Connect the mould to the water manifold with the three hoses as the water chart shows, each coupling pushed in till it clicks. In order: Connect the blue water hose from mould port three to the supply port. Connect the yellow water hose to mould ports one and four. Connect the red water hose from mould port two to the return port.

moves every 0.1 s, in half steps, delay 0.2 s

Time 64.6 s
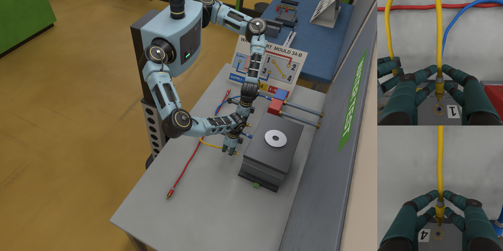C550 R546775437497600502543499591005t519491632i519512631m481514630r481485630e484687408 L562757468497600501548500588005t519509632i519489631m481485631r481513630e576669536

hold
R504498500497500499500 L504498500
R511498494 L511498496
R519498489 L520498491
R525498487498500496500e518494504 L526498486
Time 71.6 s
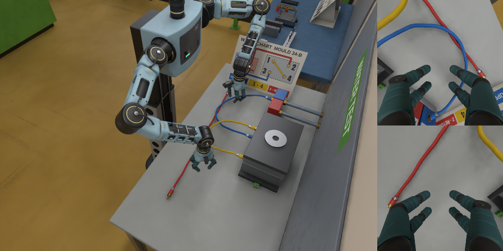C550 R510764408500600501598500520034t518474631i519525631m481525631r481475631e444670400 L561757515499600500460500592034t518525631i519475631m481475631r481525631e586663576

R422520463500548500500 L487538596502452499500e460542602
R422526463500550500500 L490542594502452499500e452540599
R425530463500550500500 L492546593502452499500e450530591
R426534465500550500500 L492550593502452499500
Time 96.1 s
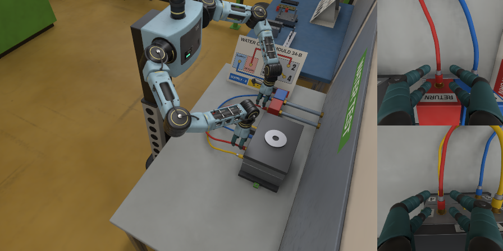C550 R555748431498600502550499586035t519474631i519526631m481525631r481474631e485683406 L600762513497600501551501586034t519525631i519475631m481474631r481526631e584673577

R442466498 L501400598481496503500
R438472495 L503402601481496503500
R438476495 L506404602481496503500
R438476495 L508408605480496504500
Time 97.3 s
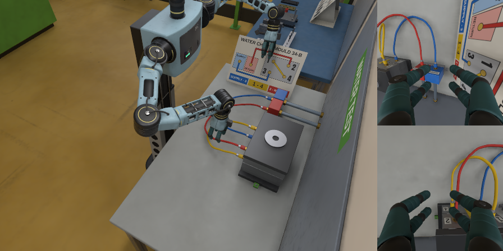C550 R526733429498600502550499586035t519474631i519526631m481525631r481474631e457671398 L609719565493594467545532583034t519525631i519475631m481475631r481526631e551659629

R446480498 L550466625483496502500e488504507
R445480496 L552470624483496502500e502504499
R448478497 L546490614485496501500e512500493
R450480496 L539520595485498501500e519500489
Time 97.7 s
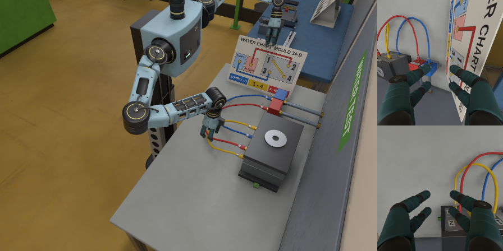C550 R519730429498600502550500586035t519474631i519526631m481525631r481474631e451669398 L616714583492591459543540581034t519525631i519475631m481475631r481526631e548659631

R457484496 L528542567488498500500e520502487
R469488497 L518548541493498499500
R478492498 L509538520
L502522508499498498500
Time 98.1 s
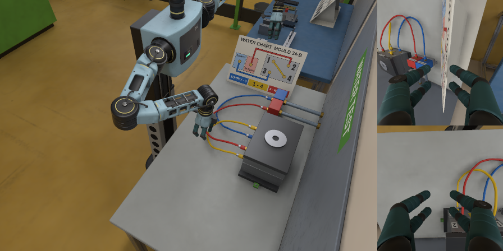C550 R511727428498600502550500586035t519474631i519526631m481525631r481474631e441664400 L623718598492586450542548577034t519525631i519475631m481475631r481526631e551660629

hold
R497500499
hold
hold
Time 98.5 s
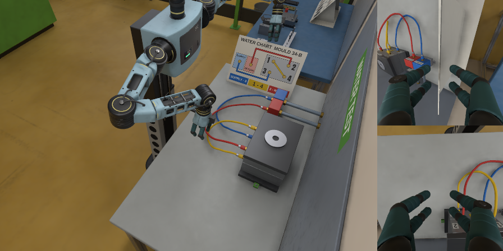C550 R510726428497600502550500586035t519474631i519526631m481525631r481474631e440663400 L624721599493586450541549577034t519525631i519475631m481475631r481526631e552660629

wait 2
L496498497
R495500498
L496498497
hold
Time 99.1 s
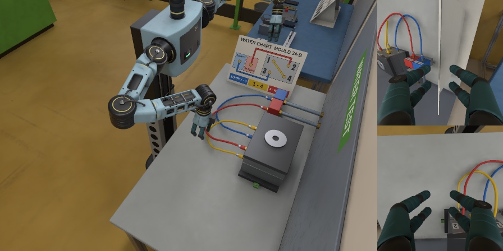C550 R510726428497600502550500586035t519474631i519526631m481525631r481474631e440663400 L624721599493586450541548577034t519525631i519475631m481475631r481526631e552660629

hold
L492514490t500494500i500505500m500505500r500495500
L489530483
L486542478t500494500i500505500m500505500r500495500
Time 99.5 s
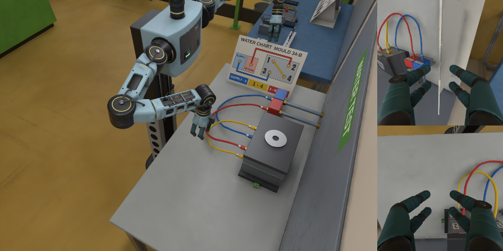C550 R510726428497600502550500586035t519474631i519526631m481525631r481474631e440663400 L623721599493586450541548577032t519524631i519475631m481475631r481525631e552660629

R497500499 L487542475t500494500i500505500m500505500r500495500
L487534480t500494500i500505500m500505500r500495500
L490526485t500494500i500505500m500505500r500495500
L493514492t500494500i500505500m500505500r500495500
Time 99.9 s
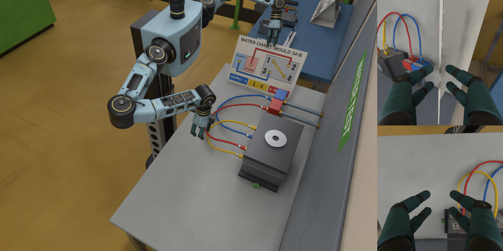C550 R510726428497600502550500586035t519474631i519526631m481525631r481474631e440663400 L622728595493586450541548577017t519515631i519482631m481482631r481518631e552660629

Lt500494500i500505500m500505500r500495500
Lt500494500i500505500m500505500r500495500
L497498499500502500500t500494500i500505500m500505500r500495500
L497498499i500505500m500505500r500495500
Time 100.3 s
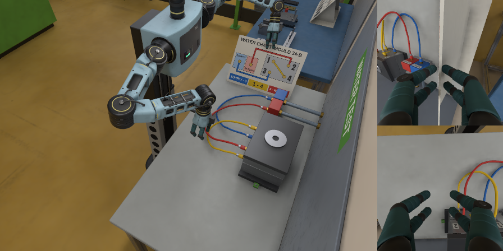C550 R510726428497600502550500586035t519474631i519526631m481525631r481474631e440663400 L621730594493586450541548577005t519508631i519487631m481487631r481513631e552661629

Lt500500499i500505500m500505500r500495500
Li500501500m500500499r500495500
Lt500497499i500502499m500502499r500499500
Lt500484493i500519490m500519490r500483490
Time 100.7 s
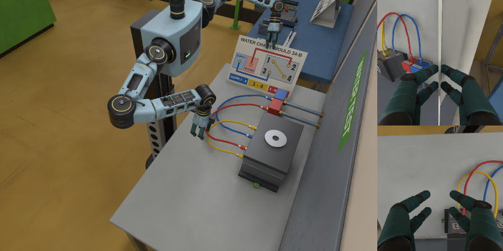C550 R510726428497600502550500586035t519474631i519526631m481525631r481474631e440663400 L621730594492586450542548577001t519507632i519490632m481490632r481508631e552661629

Lt500473485i500535476m500535477r500467476
Lt500468476i500543462m500543463r500460463
R497500499 Lr500461465
Lm500541464
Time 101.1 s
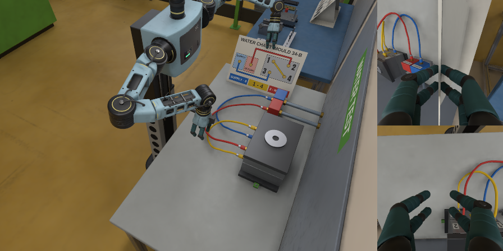C550 R510726428497600502550500586035t519474631i519526631m481525631r481474631e440663400 L621730594492586450542548577000t519505631i519492631m481492630r481505630e552661629

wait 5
L496496502
hold
hold
L497496499
hold
hold
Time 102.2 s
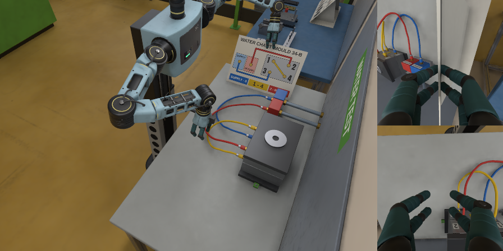C550 R510726428497600502550500586035t519474631i519526631m481525631r481474631e440663400 L621730594493586450542548577000t519504631i519492631m481493630r481505630e552661629

L494484501
L488470507500502500500
L471450518500510500500
L450436530500518500500
L429434546500528500500
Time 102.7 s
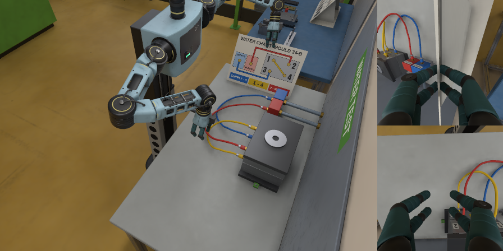C550 R510726428497600502550500586035t519474631i519526631m481525631r481474631e440663400 L620727595492586450543548576000t519504630i519492631m481493630r481505630e550660630

L413438554498536501500t499470479
L412448555499542503500
L420458546499546503500
L437466530499548503500
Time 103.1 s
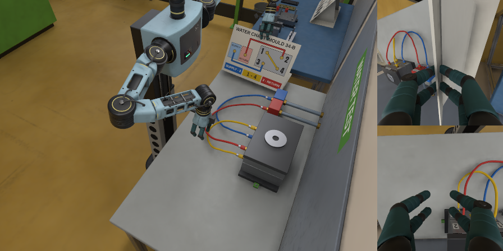C550 R510726428497600502550500586035t519474631i519526631m481525631r481474631e440663400 L608717603484586452556548568000t519504630i519492631m481493630r481505630e541658634

L454472516499550503500
L468478504501552502500
L477482496500552500500
L485484490500552500500
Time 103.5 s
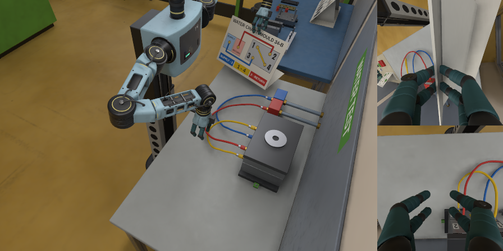C550 R510726428497600502550500586035t519474631i519526631m481525631r481474631e440663400 L599712608471586459572548550000t519504630i519492631m481493630r481505630e538658635

L490486485498550501500
L493486483499550503500
L495488482501550502500
L494490481500550500500i500543460m500541463r500462466
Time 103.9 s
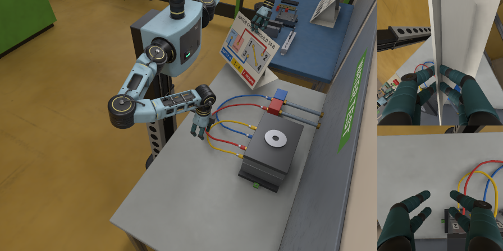C550 R510726428497600502550500586035t519474631i519526631m481525631r481474631e440663400 L597710606461586468583548528000t519504630i519492631m481493630r481505629e543658633

L493490479500548500500
L491492475500548500500
L487494473500548500500
L484498467500550500500
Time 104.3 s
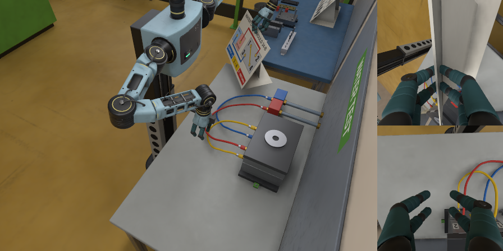C550 R510726428497600502550500586035t519474631i519526631m481525631r481474631e440663400 L596709603453586481588548504000t519504630i519492631m481493630r481505630e547658631

L480500463500550500500
L477504458499550503500
L472508454499548503500
L468512449499548503500
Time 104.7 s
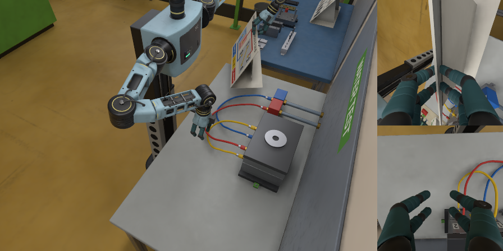C550 R510726428497600502550500586035t519474631i519526631m481525631r481474631e440663400 L594709599450586493586548482000t519504630i519492631m481493630r481505630e550658630

L463514445500548500500
L458518441500548500500
L455520435500550500500
L454522432498550501500
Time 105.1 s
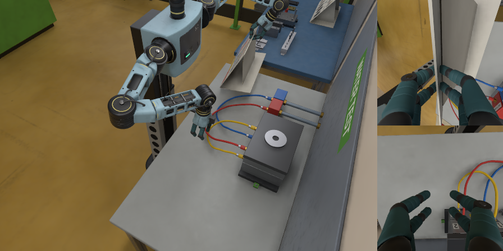C550 R510726428497600502550500586035t519474631i519526631m481525631r481474631e440663400 L590712591450586507577549459000t519504630i519492631m481493630r481505630e553659628

L454524432498548501500
L454524432498548501500
L452524433500548500500
L455524435498546501500
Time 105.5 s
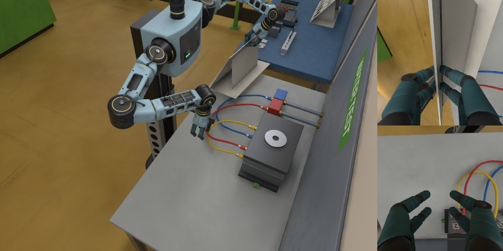C550 R510726428497600502550500586035t519474631i519526631m481525631r481474631e440663400 L583716580454586521563549439000t519504630i519492631m481493630r481505630e557660626

L458526441498542501500e544506464
L466526450498534501500e536506466
L475528459500526500500t500471479r500462467
L484532470500518500500
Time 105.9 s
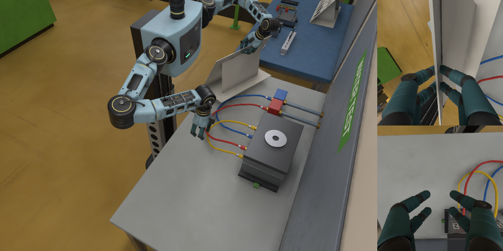C550 R510726428497600502550500586035t519474631i519526631m481525631r481474631e440663400 L575721569461586533543549424000t519504630i519492631m481493630r481505629e565662619

L492536477500512500500
L495536482500508500500
L497532486
L497522490500504500500
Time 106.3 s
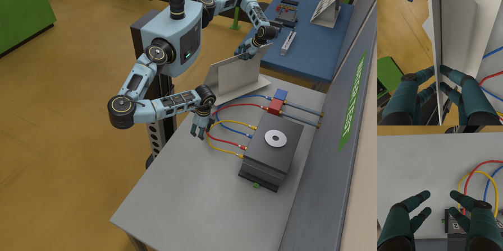C550 R510726428497600502550500586035t519474631i519526631m481525631r481474631e440663400 L574727564464586537536549420000t519504630i519492631m481493630r481505629e569664615

hold
hold
hold
hold
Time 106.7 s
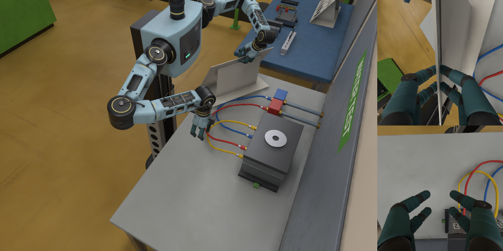C550 R510727427497600502550499586035t519474631i519526631m481525631r481474631e440663400 L574729562464586538534549420000t519504630i519492631m481493630r481505629e570665613

hold
L495498507
L495488512
L491484521
L486484528499500498500
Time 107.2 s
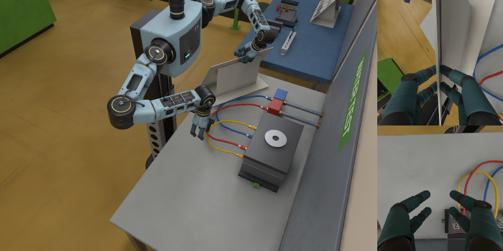C550 R510727428497600502550500586035t519474631i519526631m481525631r481474631e440663400 L574729563464586537534549420000t519504630i519492631m481493630r481505630e570665613

L483492532
L483502532t500471480i500543459
L488512525
L493516516
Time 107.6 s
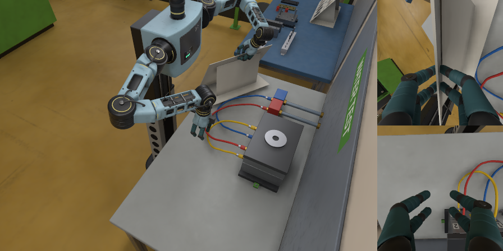C550 R510726428497600502550500586035t519474631i519526631m481525631r481474631e440663400 L572727566465586537535548420000t519504630i519492631m481493630r481505630e567664617

L495514507
hold
hold
L497506506
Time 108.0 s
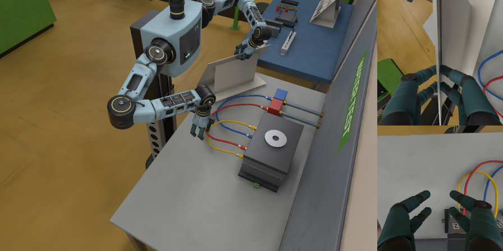C550 R510727427497600502550500586035t519474631i519526631m481525631r481474631e440663400 L571729569465586537534549420000t519504630i519492631m481493630r481505630e565663619

hold
hold
Lt500484491i500526483m500524485r500478486
Lt500499500i500499500m500499500r500499500
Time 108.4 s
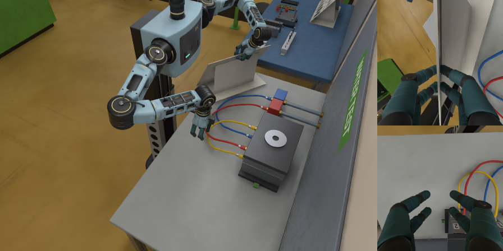C550 R510727428497600502550499586035t519474631i519526631m481525631r481474631e440663400 L571729569465586537534549420000t519504630i519492631m481493630r481505630e565664619

Lt500502500i500498500m500498500r500502500
Lt500504500i500496500m500496500r500504500
L497502504t500512500i500491500m500490500r500511500
Lt500526499i500478499m500477500r500526500
